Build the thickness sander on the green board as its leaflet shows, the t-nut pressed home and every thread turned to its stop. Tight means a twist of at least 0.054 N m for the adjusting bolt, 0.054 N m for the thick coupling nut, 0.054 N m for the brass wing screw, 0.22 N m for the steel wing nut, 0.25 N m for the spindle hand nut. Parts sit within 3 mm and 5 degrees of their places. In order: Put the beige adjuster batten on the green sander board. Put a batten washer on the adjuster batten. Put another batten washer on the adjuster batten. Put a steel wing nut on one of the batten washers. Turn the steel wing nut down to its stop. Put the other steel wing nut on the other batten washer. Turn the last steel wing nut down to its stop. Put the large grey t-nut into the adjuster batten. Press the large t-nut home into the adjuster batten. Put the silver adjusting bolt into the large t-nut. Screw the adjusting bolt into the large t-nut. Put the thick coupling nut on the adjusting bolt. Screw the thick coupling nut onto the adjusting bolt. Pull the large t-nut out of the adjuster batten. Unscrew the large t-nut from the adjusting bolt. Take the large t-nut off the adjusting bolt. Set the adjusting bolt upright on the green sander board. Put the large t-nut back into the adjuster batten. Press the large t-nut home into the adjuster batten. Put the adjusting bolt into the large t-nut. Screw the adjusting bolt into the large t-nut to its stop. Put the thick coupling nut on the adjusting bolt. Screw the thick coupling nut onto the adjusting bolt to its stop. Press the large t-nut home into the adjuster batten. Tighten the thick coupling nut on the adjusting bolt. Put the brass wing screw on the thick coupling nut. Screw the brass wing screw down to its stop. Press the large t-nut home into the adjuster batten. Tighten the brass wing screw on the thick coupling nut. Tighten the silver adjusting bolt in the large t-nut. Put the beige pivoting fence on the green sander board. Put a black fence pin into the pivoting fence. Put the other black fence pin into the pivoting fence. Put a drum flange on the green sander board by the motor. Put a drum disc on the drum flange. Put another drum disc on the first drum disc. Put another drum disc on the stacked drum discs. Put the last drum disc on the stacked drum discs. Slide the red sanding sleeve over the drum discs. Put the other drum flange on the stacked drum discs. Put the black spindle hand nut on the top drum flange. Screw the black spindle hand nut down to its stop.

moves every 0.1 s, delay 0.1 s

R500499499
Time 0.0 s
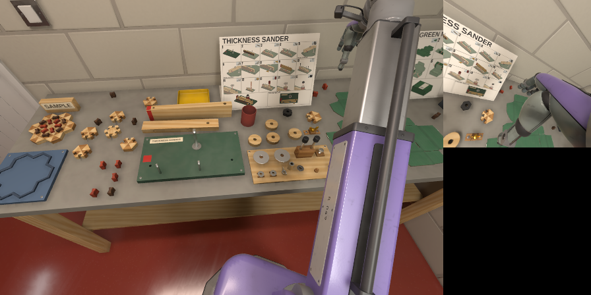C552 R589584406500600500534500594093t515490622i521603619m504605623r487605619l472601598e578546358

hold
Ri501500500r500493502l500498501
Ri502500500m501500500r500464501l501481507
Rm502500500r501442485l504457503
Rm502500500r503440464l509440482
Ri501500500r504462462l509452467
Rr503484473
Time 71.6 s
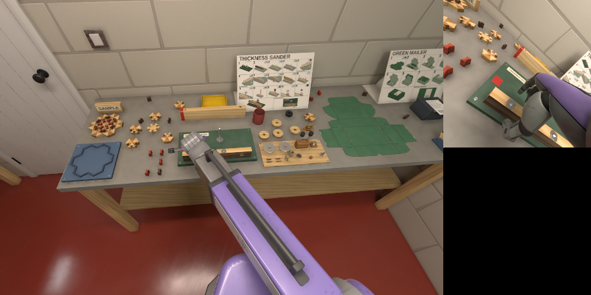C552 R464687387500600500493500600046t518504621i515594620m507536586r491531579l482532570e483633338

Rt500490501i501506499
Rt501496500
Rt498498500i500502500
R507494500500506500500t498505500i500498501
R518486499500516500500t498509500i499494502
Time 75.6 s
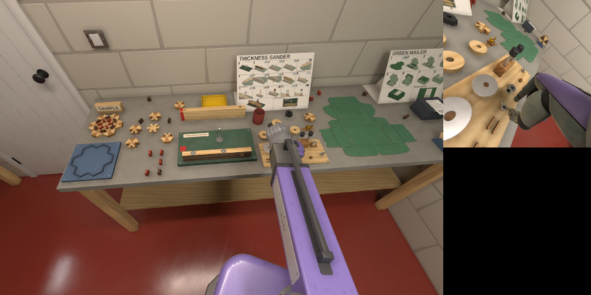C552 R573693385500600500599500517003t515533622i516566623m506536587r491531578l482532570e546638352

R501501499t500504499i500496499
R501505498500498500500t501512496i501489498m500499496r500499496l501499498
R501508498500496501500t502519493i502483496m501498496l502499496
R501510498500496501500t502516493i503484495m501498496r500499496
R501509498500497500500t499490503i498511502m500501503r500501502l500501503
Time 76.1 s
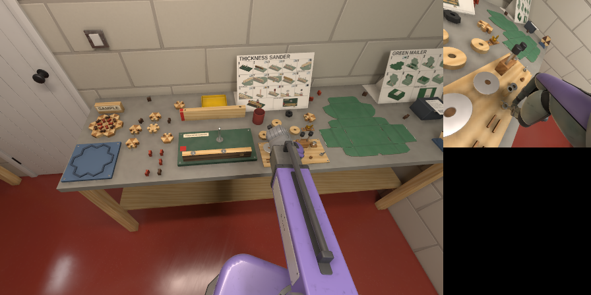C552 R573696385500600500598501521000t516543618i517554620m506535584r491531576l482531567e546640351

R501508498i499509502r500501503
R500506498t499491504i499507502l500501502
Rt500496501i500501500l500501501
Rt500499501
Rt500499500l500500501
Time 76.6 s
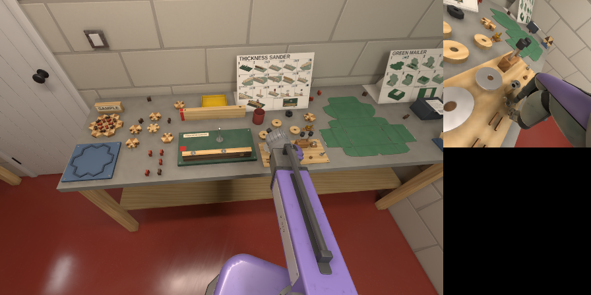C552 R573699385500600500597500522001t515533622i516562622m506536587r491532579l482532570e546643350

R501499500
Rt500502500i500499500
Rt500505500i501495499
hold
Rt499505500i500496499
Rt500504500
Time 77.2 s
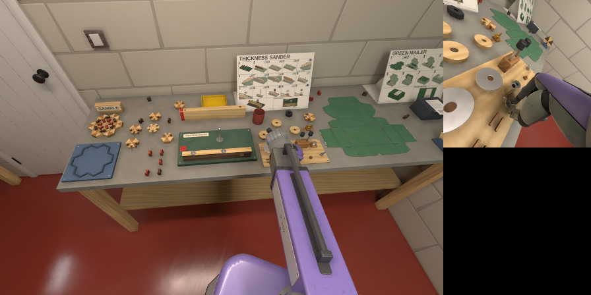C552 R573699385500600500597500522000t515537622i517558621m506536587r491532579l482532570e546643351

Rt500504500i500499500
Rt500505500
Ri500499500
Ri501496499
Rt500502499
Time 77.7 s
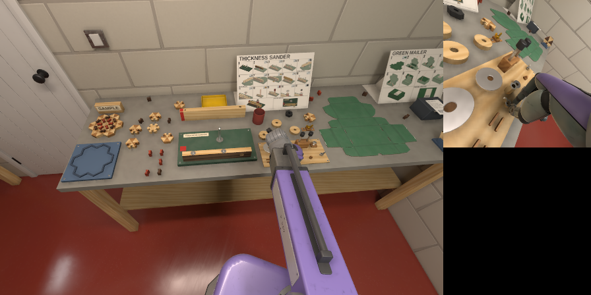C552 R573699385500600500597500522000t515540623i517557621m506537588r491532579l482532570e546643351

Rt500507497m500499499r500500499
Rt501515493i501490497m500498496r500499496l501500498
Rt502522490i502483494l502499496
Rt502523489i503481492m500498496r500499496
Rt503524489m500498496r500499496l502499496
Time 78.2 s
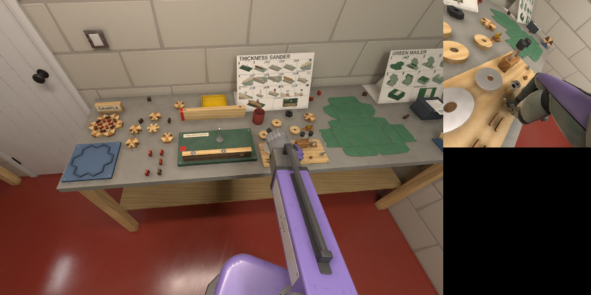C552 R573699385500600500597500522000t515541622i517553620m506537586r491531576l483531567e546643351

Rr500499496l501499496
Rm501498496r500499496l501499496
Ri502482492m501498496r500499496l501499496
Rr500499496l501500497
Rm500498496r500499496
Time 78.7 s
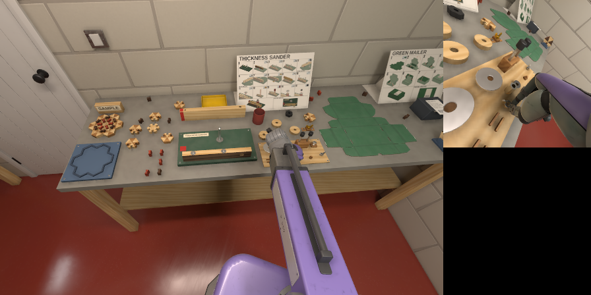C552 R573699385500600500597500522000t515541622i518554620m506537584r492529571l484530561e546643351

R501497499r500499496l500501498
R501492499
R497484499500499500500t504524489m500498496r500500496l500501498
R491472500500496500500
R481464501500489500500
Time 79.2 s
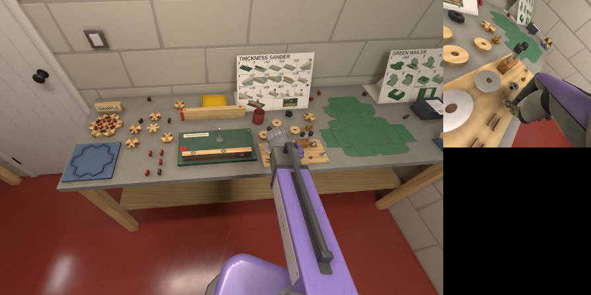C552 R572695385500600500597500523000t515541622i517554620m506536583r492528566l483531557e546641350

R469460502500479501500m501499496r500500497
R460462502500471501500
R454466503501466500500
R450472504501464500500m500499496
R447479506500464501500
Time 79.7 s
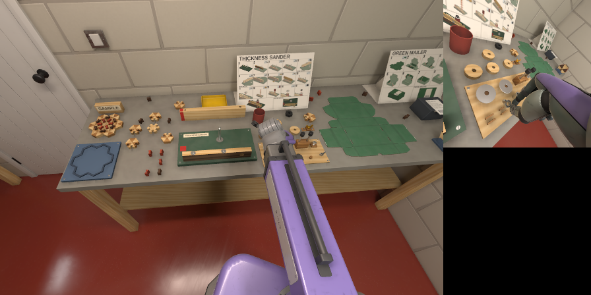C552 R554677387500600500579500562000t515542622i517554620m507537581r492528564l483531556e537626342

R445483508500463501500
R444488508501463501500t505523489m500499496
R444492506501462501500
R442497502500461501500m500499496
R442503500500460502500
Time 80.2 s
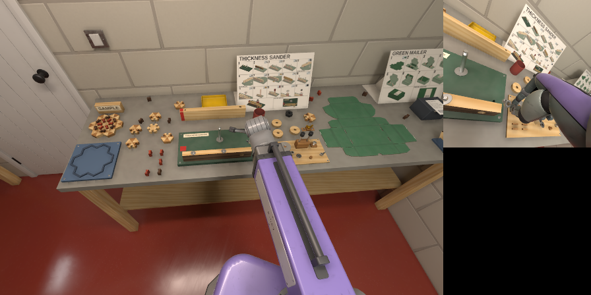C552 R526670390501600500526500597000t515542622i517554621m506536576r492528564l483531556e527620338

R443510501500459502500m500499497
R450517503500463502500
R463523503500474501500m501499497
R478522502500486502500
R490514500500494502500
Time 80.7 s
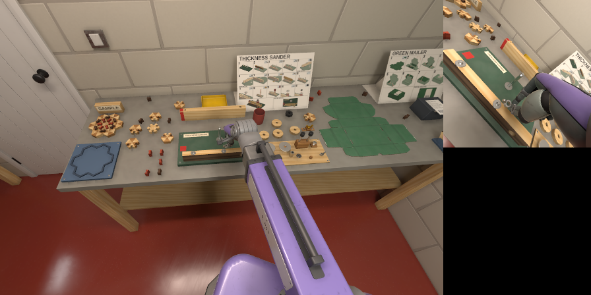C552 R502678391501600500470501595000t515542622i517554621m507534573r492528564l483531556e520624341

Rm500498498
hold
hold
hold
R499502500497500499500
R498505500494500498500
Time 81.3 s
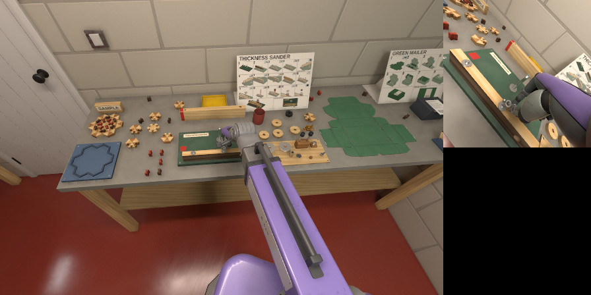C552 R500680392500600500467500594000t515542622i517554621m507533572r492528564l483531556e519627342

R499506500495500499500
R500504499
R501503499499500500500
R501502499500502500500
R501501497500516500500
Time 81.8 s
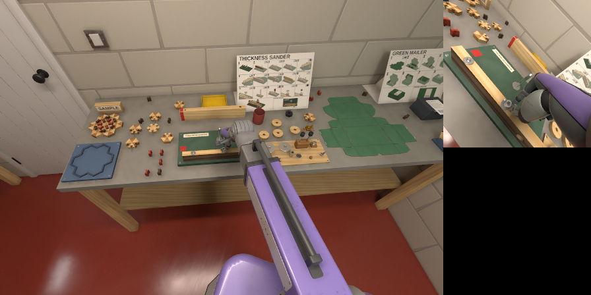C552 R500683392501600494467506594000t515542622i517555621m507533572r492528564l483531556e518628345

R501500495500531500500
R501500494500545500500
R501500493500554500500
R499500492500558499500t506521489m500499498
R498500493500559499500
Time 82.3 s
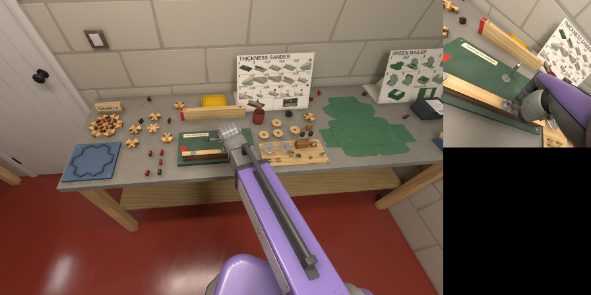C552 R500683390497600493522507597000t515543622i517555621m507533572r492528564l483531556e508628342

R497500494500559499500
R496500495500559499500
R495500496500558499500
R494500497500557499500
R494500498499552499500
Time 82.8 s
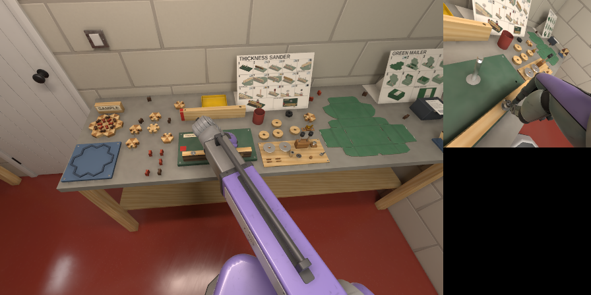C552 R498683387493600499594507533000t515543622i517555621m507533571r492528564l483531556e488629352

R495500499499543500500
R498500500499526500500
R500500500500510500500t507521490
R500500500500502500500
hold
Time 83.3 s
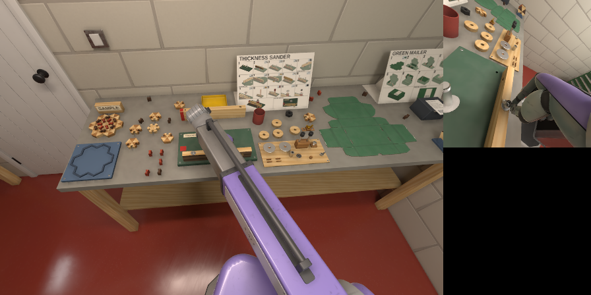C552 R497683387494600503596507474000t515543622i517555621m507533571r492528564l483531556e483629366

hold
R500498500
R500497500
hold
hold
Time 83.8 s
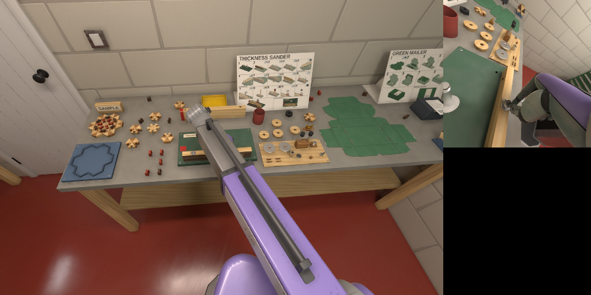C552 R496683387494600503596507474000t515543622i517555621m507533571r492528564l483531556e483629366

hold
Rt503511496i501490497m500500499r500500499
Rt500501500i500501500m500500501r500500501
Rt500499500m500499500r499500500
Rm500499500r500500499
R501498499t500499499i500499500m500500499r500500499
Ri500500501
Rt500495500i499504501m500500501r500500501l500500501
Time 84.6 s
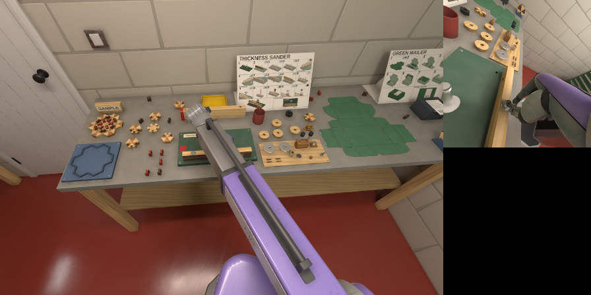C552 R496682387494600503596507474000t515541622i517558621m507533571r492528565l483531556e483628366

Rt500490500i498509501m500501507r500500504l500500502
Rt500487500i498511501m500502511r500502509l500500508
Ri499507501m500502511l499501510
Rt500495500m500501506r499502507l499501507
Ri500499500m500501504r499501504l499501506
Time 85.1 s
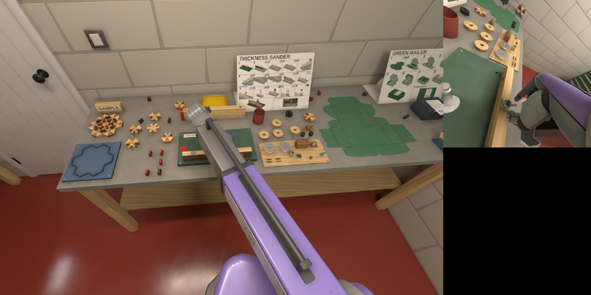C552 R496682387494600503596507474008t515528622i515569623m507535583r492530574l482531565e483628366

Ri500499500m500502503r500501503l500501505
Rr500501502l500501502
Rl500500502
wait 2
R500494496500477500500
R500489492500453499500
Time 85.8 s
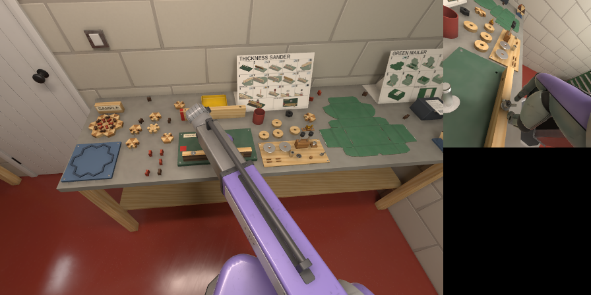C552 R496682387494600503597507475010t515527622i515568623m507537586r491532578l482532570e483628366

R500488490500439499500
R500493492500438499500
R500497495501438499500
R502499496502438499500
R504499497502438500500
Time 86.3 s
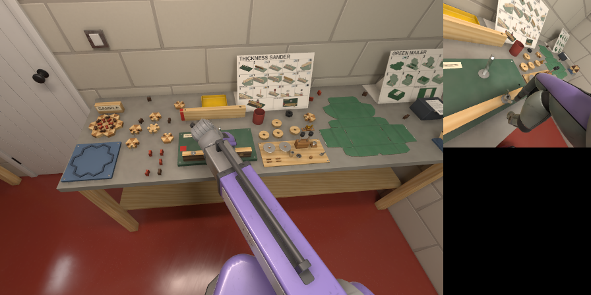C552 R496679384496600496571506570010t515527622i515568623m507537586r491532578l482532570e491625343

R505499499502438500500
R506498502502441500500
R507498504502443501500
R507498506502444502500
R506499508502444502500
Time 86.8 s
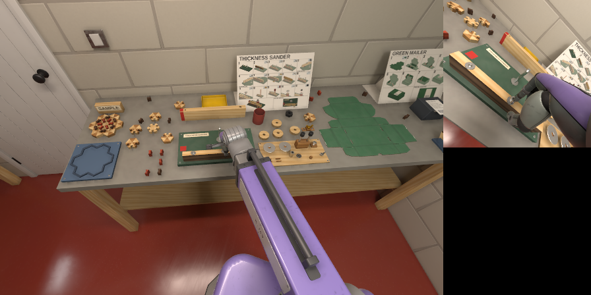C552 R498679384501600496476504597010t515527622i515568623m507537586r491532578l482532570e513625335

R505499510501443502500
R503499512501440502500
R501498514501439502500
R499498515500437502500
R499502514499438502500
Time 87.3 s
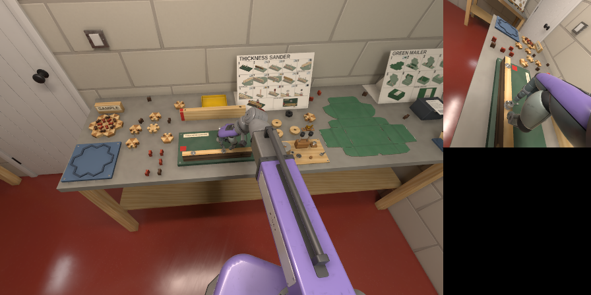C552 R499679390503600500405502531010t515527622i515568623m507537586r491532578l482532570e528626356

R499509513499439502500
R503510509499465502500
R508505504499504502500
R513501496499534501500
R514499492500545500500
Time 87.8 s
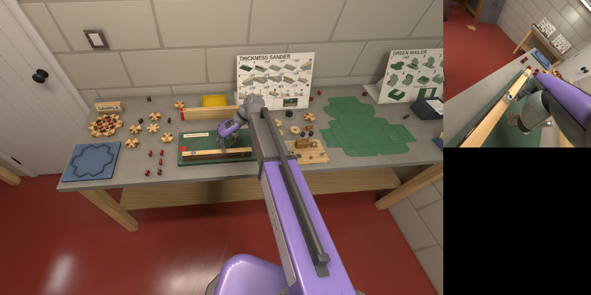C552 R501682395500600500402500481011t515527622i515569623m507537586r491532578l482532570e529629380

R513499488500547500500
R511499484500548500500
R506500481501547500500i500496500
R501499479501547500500i501495500
R500495485501521500500i501494499
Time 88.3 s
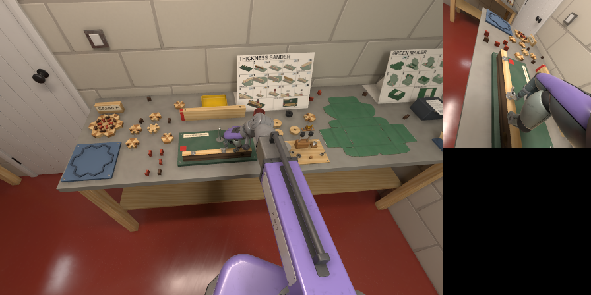C552 R505682388500600500418500558012t515527622i514571623m507537586r491532578l482532570e533629353

R502490495501481500500i501493499
R500489506500450500500
R492492510500439500500
R485496511500437500500i500501501
R481498511499437500500i499503501
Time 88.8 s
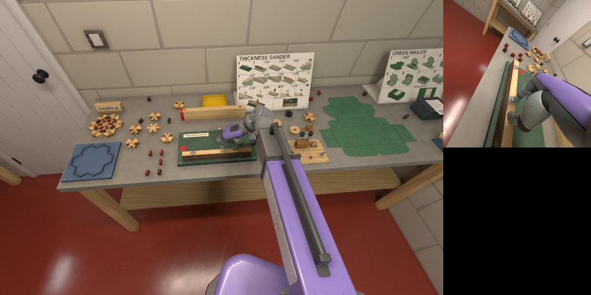C552 R503679388501600501401501511008t515527622i515564622m507537586r491532578l482532570e533627360

R484502510499438500500
R489508510499438500500i500502500
R496510508499465500500
R502506508498506500500
R508501504499537500500
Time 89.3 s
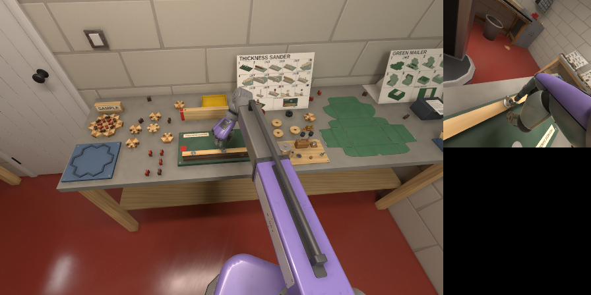C552 R497682393500600501425501434010t515527622i515568623m507537586r491532578l482532570e519629389

R512499502500549500500
R514499498501550500500i500497500
R515500495501550500500
R514500489501550501500i500494500
R512500485501550501500i500493499
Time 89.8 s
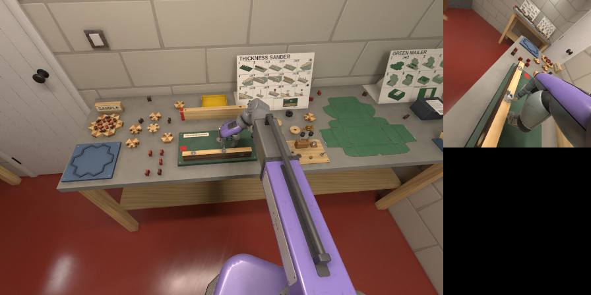C552 R503682393500600500400501509012t515527622i515572623m507537586r491532578l482532570e532630373

R508499481501550500500i500493499
R502499478501550500500i501492499
R499498482501538500500
R498498489501519500500i501492499
hold
